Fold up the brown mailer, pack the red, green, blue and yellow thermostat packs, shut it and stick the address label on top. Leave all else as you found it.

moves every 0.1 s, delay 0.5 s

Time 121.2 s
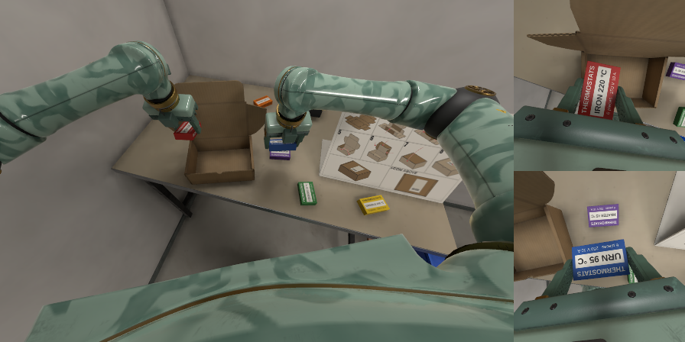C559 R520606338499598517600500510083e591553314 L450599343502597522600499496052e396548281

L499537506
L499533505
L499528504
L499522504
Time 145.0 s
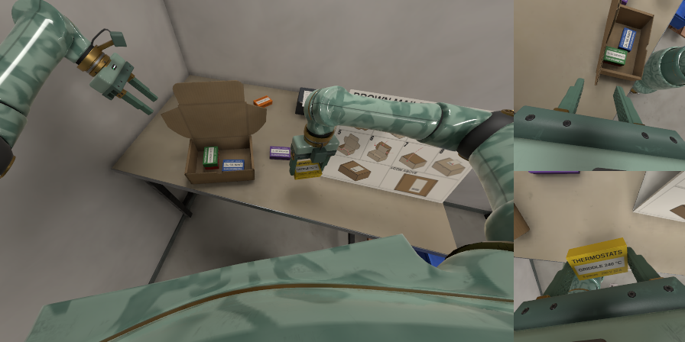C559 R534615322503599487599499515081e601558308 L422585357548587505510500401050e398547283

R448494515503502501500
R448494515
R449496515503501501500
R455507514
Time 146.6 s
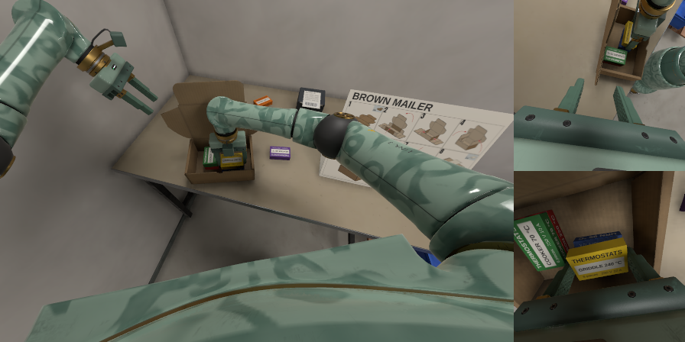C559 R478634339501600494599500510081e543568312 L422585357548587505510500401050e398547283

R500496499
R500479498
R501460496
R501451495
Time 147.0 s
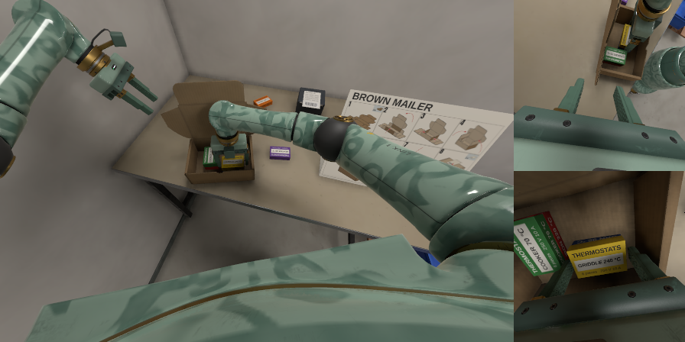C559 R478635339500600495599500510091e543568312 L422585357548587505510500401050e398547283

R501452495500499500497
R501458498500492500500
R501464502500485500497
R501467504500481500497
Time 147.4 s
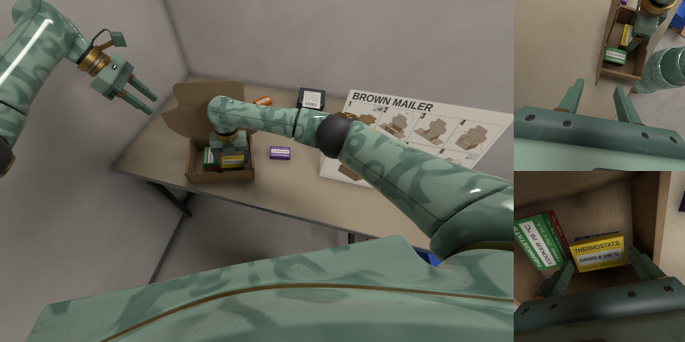C559 R478629338500600495599500510091e544567313 L422585357549587505510500401050e398547283

R501468505500481500497
R502469505500481500497
R502469505500481500497e498487502
R501469505501481501497
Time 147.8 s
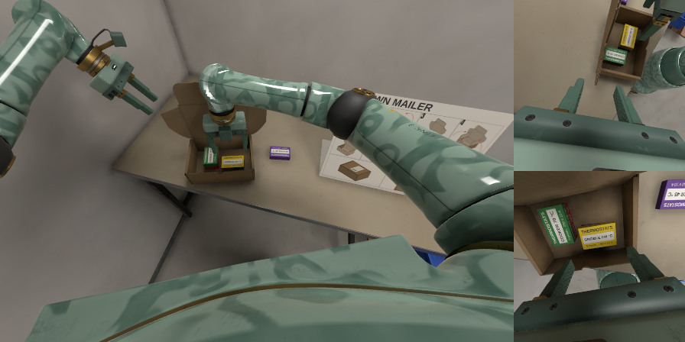C559 R478608338500600496598501521087e547555318 L422585357549587505510500401050e398547283

R501469504501481501497
R502468504501481500497
R501468505500481500497
R501469505500481500497
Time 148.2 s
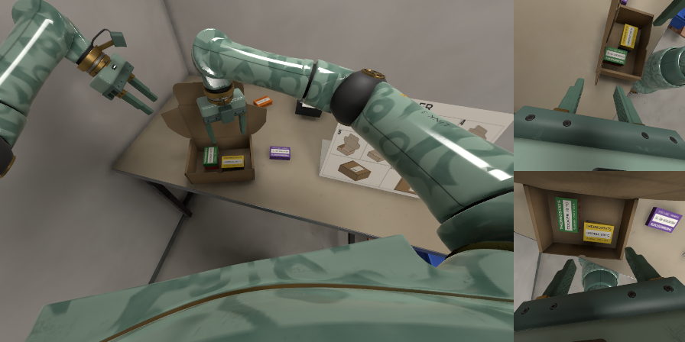C559 R479597340501600496589501545081e547549319 L422585357549587505510500401050e398547283

R501471505501481500497
R501473505501481501497
R501475506501481501497
R500478507501481500497
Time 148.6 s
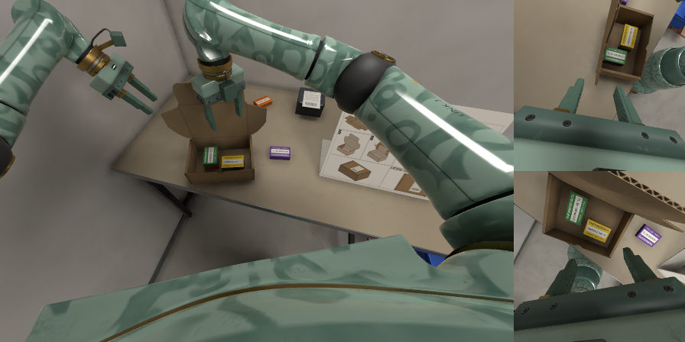C559 R479581342501600497571501571075e545541320 L422585357548587505510500401050e398547283

R500481508501481500497
R500482512500481500497
R499483516500481501497e488487496
R497490522501481501497e484491494
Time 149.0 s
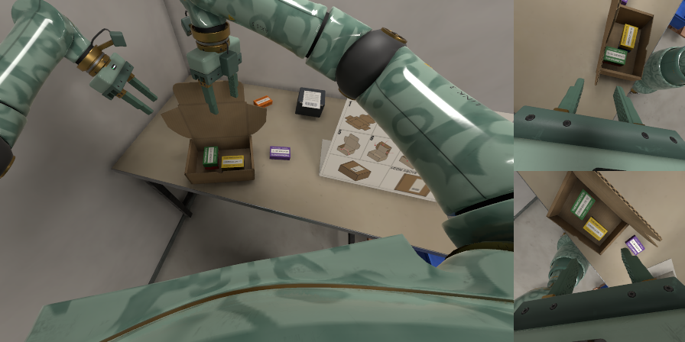C559 R480570345501600499548501588069e544535320 L422585357548587505510500401050e398547283

R496499526501481501497
R496507528501481501497
R496510526501482501497
R498507516501489500497
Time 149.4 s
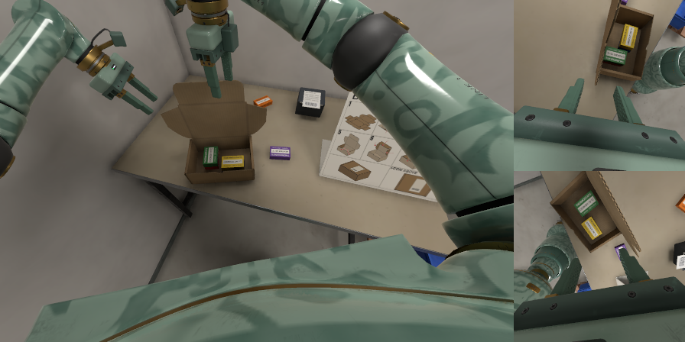C559 R479563349501600499525501597063e541531319 L422585357548587505510500401050e398547283

R500502506501496500497
R500499501501500500497
R500500500501500500496
hold
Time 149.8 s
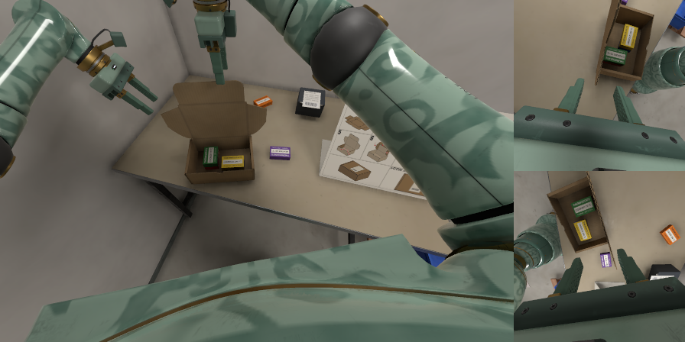C559 R478563361500600499496501600057e531529315 L422586357548587505510500401050e398547283

hold
R500511499500501500495 L506510500500500500495
R501523499500501500490 L512521500500500500490
R501529500 L514527501
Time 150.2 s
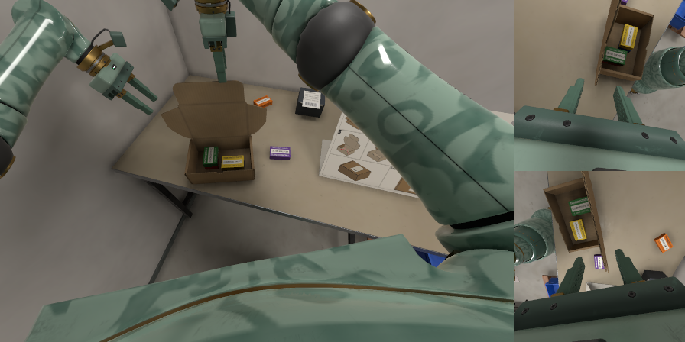C559 R477564363500600500490500599050e525527313 L422585357548587505510500401050e398547283

R500526500 L513524501
R500516499 L508515500
R500505499
hold
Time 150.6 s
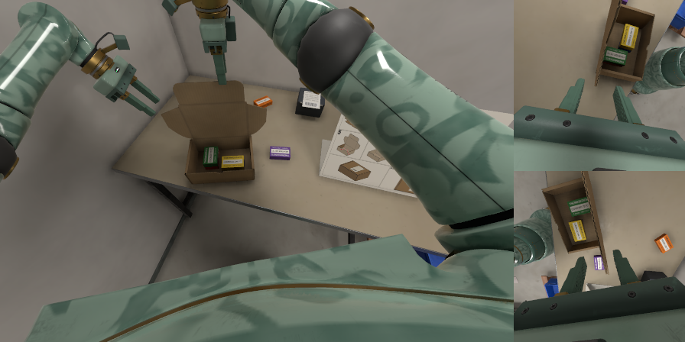C559 R477569363500600500490500600040e527531314 L424590357549587505510500401040e399550283

hold
R500499500500500500460 L500499500500500500460
hold
hold
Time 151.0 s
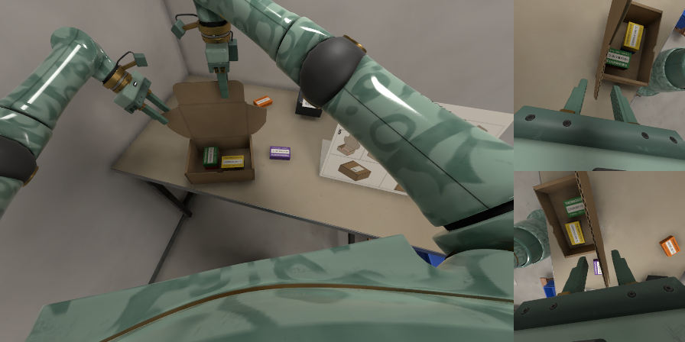C559 R477577363500600500490500600040e529536315 L428597358549587505510500401040e400553283

hold
R500499499501500500500
R501500497508500501500
R501500495515500501500
R502500494518500501500
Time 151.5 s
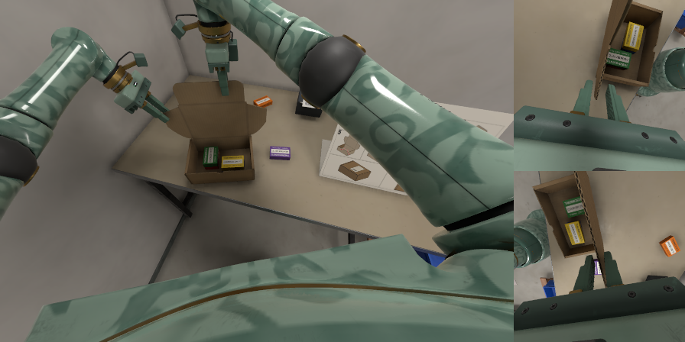C559 R477576364500600500490500600002e528536314 L428597358549587505510500401008e400553283

R501501493519500501500
R501501493519500501500
R501501494519500501500
R501502495519500501500
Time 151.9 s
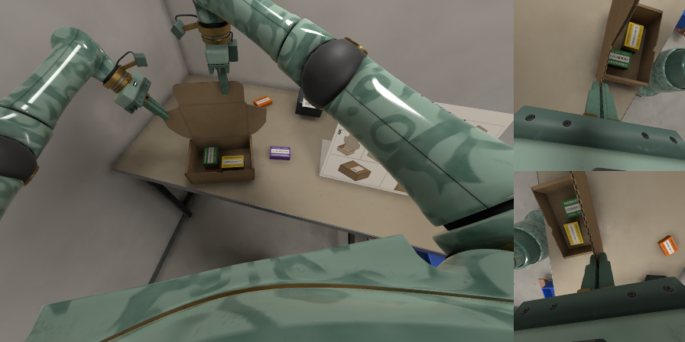C559 R477577363499600508490492599002e536541317 L428597358549587505510500401002e401553283

R501502495519500501500
R501503495519500501500
R501503496519500501500
R501503496519501501500
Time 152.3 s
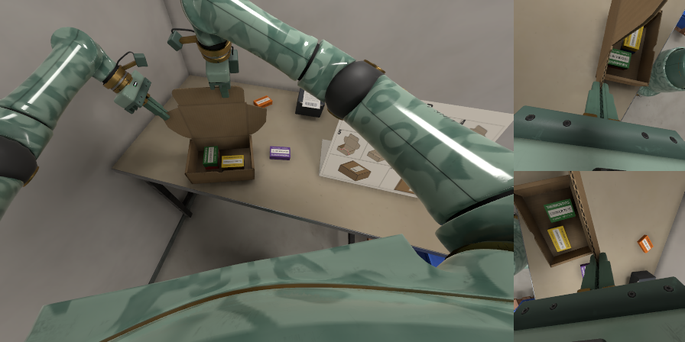C559 R477577360496595531491468594002e544546319 L428597358549587505510500400002e400553283

R501504496519501501500
R501504496520501500500
R501504497520501500500
R501504498519501500500
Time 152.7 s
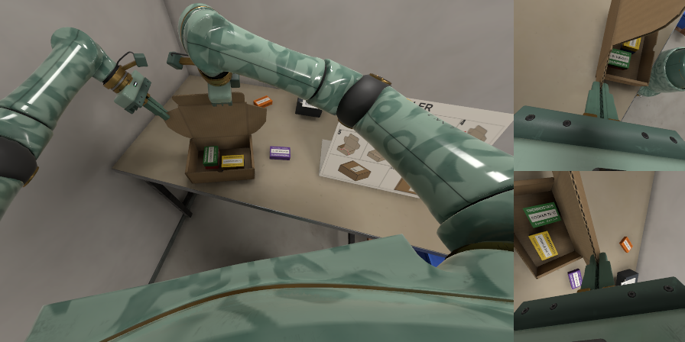C559 R477578358493583556492444582002e550552319 L428597358549587505510501401002e400553283

R501505498519501501500
R501505498520501501500
R501505498520501501500
R501505499519502501500
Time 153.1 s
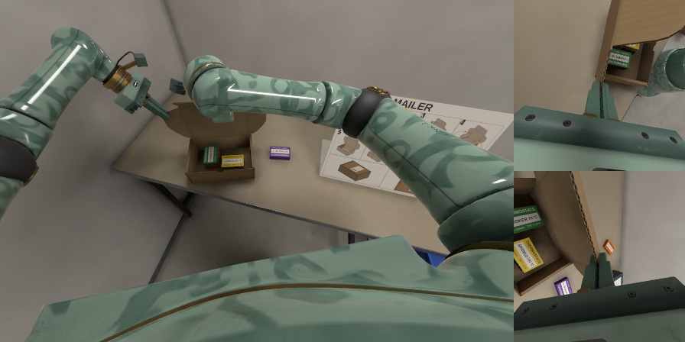C559 R477580356491563577494423563002e554557318 L428597358548587505510501401002e400553283

R501505499519502501500
R501505499519502501500e494508496
R501504500519501501500
R501504500519501501500
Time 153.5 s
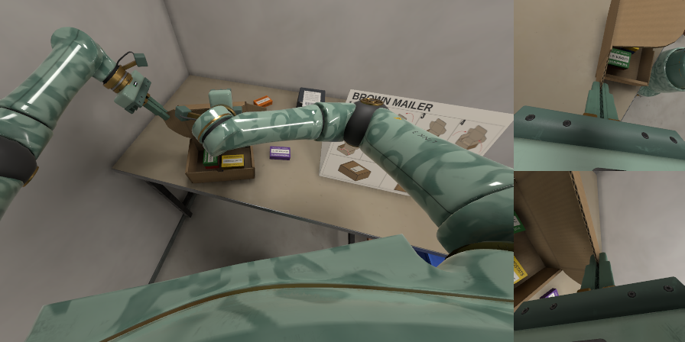C559 R478582355489539591496408539002e555562317 L428597358548587505510500401002e400553283

R501504500518502501500
R500502500512502500500
hold
hold
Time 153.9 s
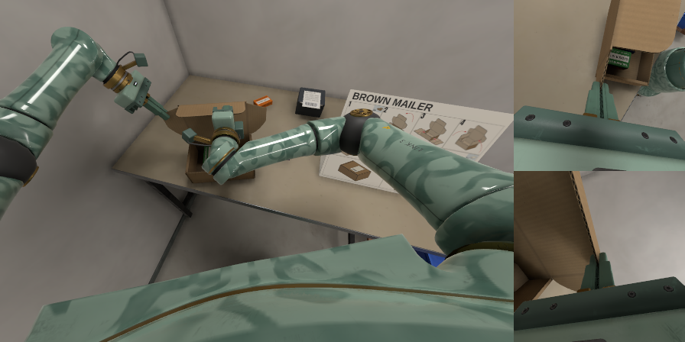C559 R478585354489512599500401512002e554567315 L428597358548587505510500401002e400553283

R501499500
R501499500502501500500
R501501501508501501500
R501503501514501501500
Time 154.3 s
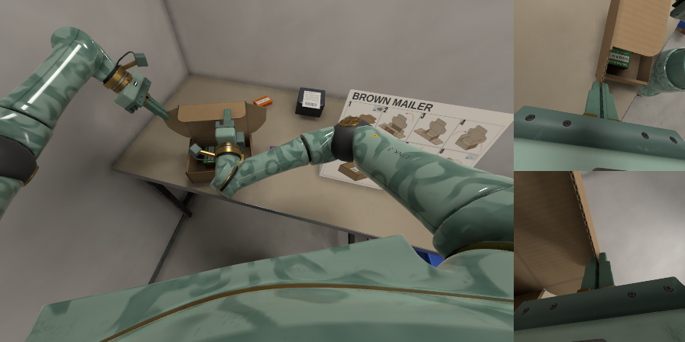C559 R478587354489489599502401489002e551570313 L428597358548587506511500401002e400553283

R501502500512501501500
R500500500504502500500
R500496500493502499500e501494504
R501494500486501499500e505489507
R501493500483501499500e507489507
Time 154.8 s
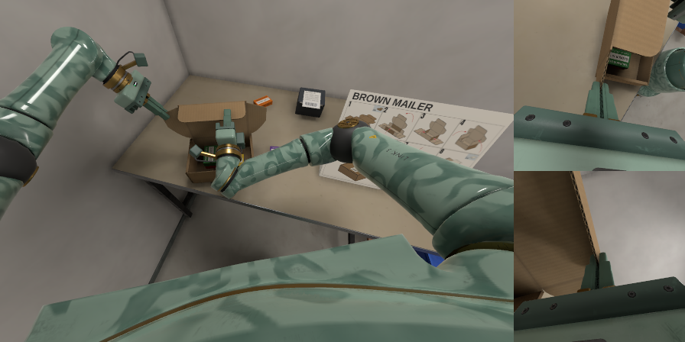C559 R478587354489484598502401484002e551571312 L428597358548587506511500401002e400553283

R501493500483501499500
R501493500482501499500
R501493501482501499500
R501493501483501499500
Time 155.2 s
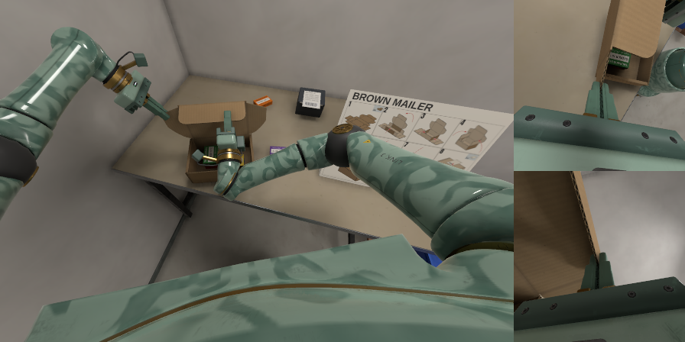C559 R478588354489479597502402479002e550572312 L428597358548587505511500401002e400553283

R501493501483500499518e503490504
R503494502483500499500e504489505
R505494502483500499537e505490504
R507495501482500499500e506492503
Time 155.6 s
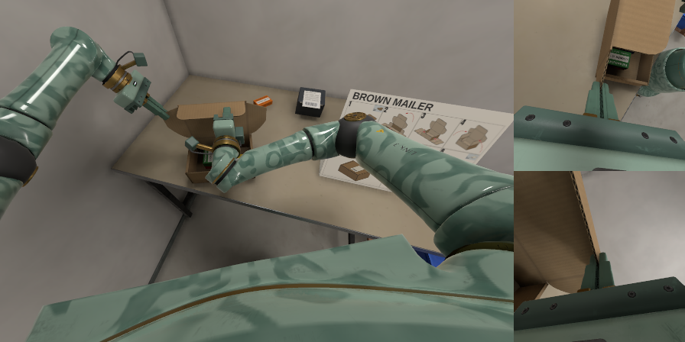C559 R478585354489506599500400506002e553568314 L428596358549587505510500401002e400553283

R509495501482500499515e507491503
R513496501482500498500
R517496501482500498500
R522497501482500499500
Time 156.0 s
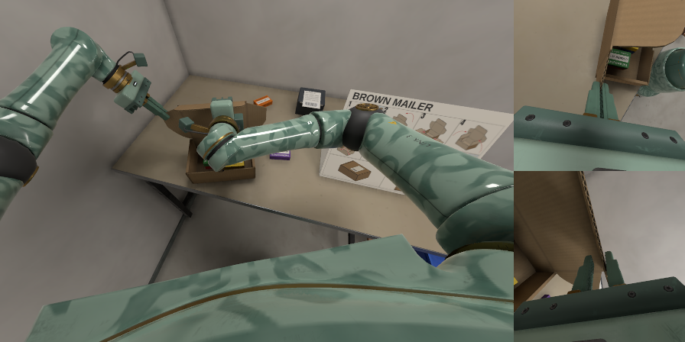C559 R479583355490535593496406535034e556563317 L428596358549587505510500401002e400553283

R527498501482500499500
R529498502482500499500
R529499502481500499503
R527501503482500499500
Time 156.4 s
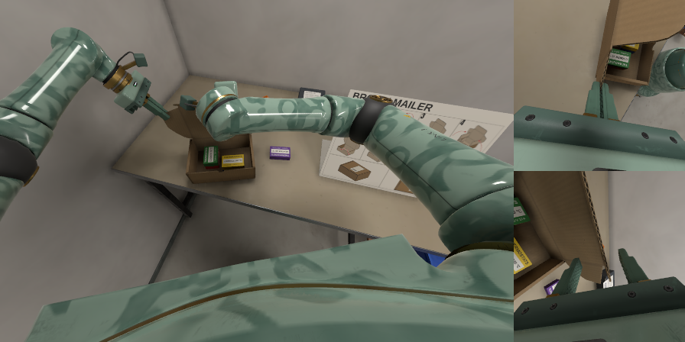C559 R482581356492556582494417556062e558560318 L428597358549587505510500401002e400553283

R524502504482499500500
R518503504484498505500
R512503505486498510496
R508505506487497512500
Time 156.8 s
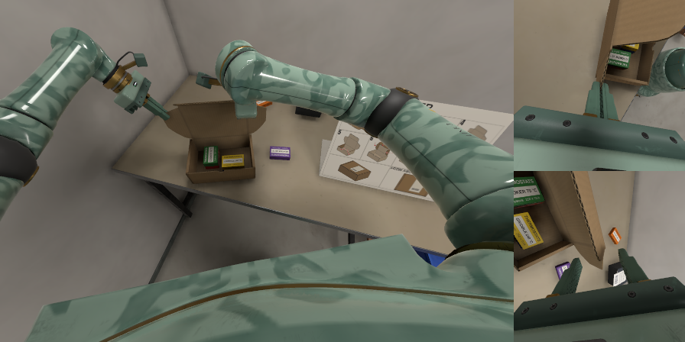C559 R494580357493578562492438578062e569555319 L428597358549587505510500401002e400553283

R506506507487497512500
R506506507487497512500
R506506507487497512497
R506506507487497512500
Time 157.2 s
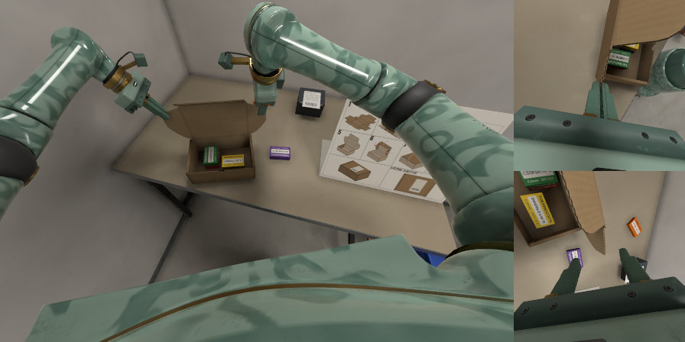C559 R503582359489591540492459591063e576555318 L428597358549587505510500401002e400553283

R506505507487497512500
R506505507487496512500
R506504507487497512500
R504502504492498508500
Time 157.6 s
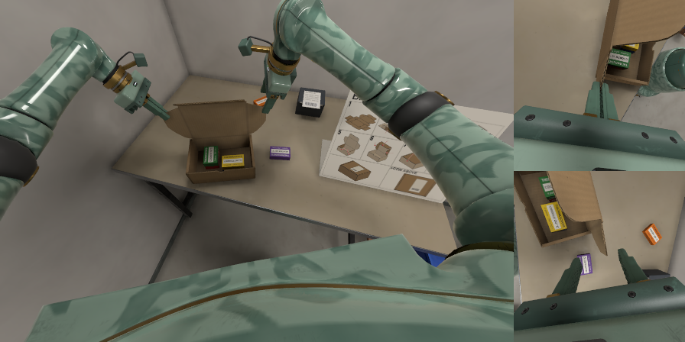C559 R506584362472594520493477597057e580559316 L428597358549587505510500401002e400553283

hold
hold
hold
R495509502500500499495 L500500499500500501504
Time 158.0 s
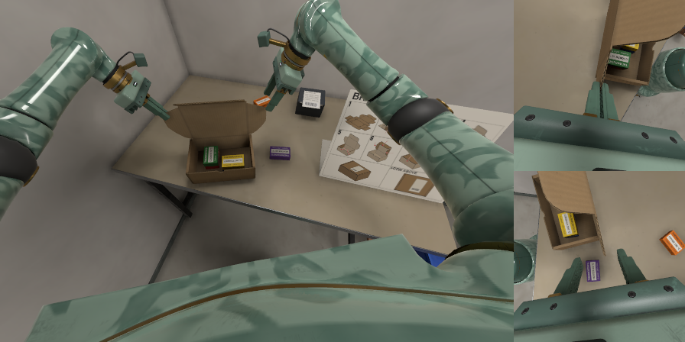C559 R508586365457590502491493599058e580560316 L428597358549587505510500401002e400553283

R489519504499499499492
R486523504498498500500 L500500499
R488521504
R493512502500499500500
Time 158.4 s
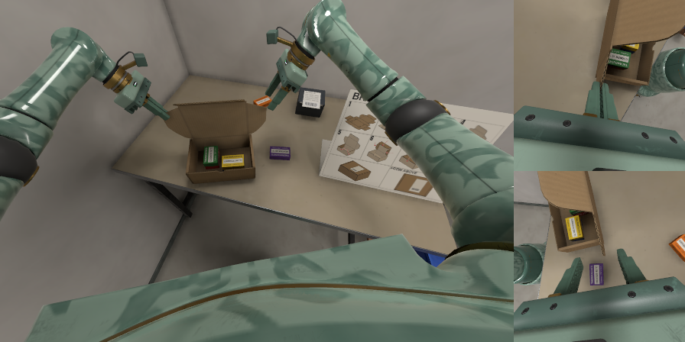C559 R509587367451587495490500599058e579561316 L428597358549587505510500401002e400553283

hold
R500499500
R500499500500500500493
hold
